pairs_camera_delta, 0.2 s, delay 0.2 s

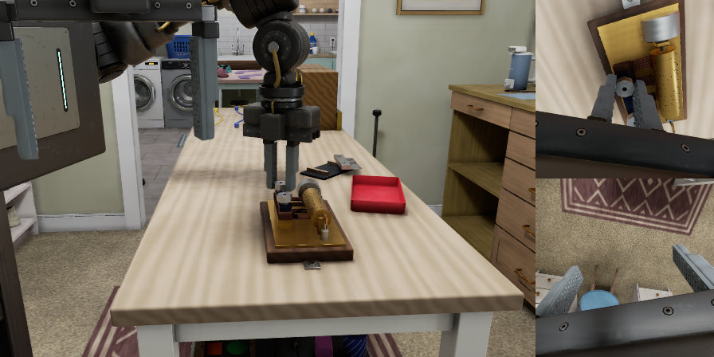R -103 -34 334, 0 95 30, 89 -14 44, 110. L 21 5 754, 0 95 30, 91 12 -39, 21. Camera 307, 0 -95 -30

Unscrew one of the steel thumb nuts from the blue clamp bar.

R: position x=+0 y=+1 z=+0 | L: position x=+0 y=-2 z=-1 rotation rx=-0.1 ry=-47.3 rz=-14.8 grip=-8
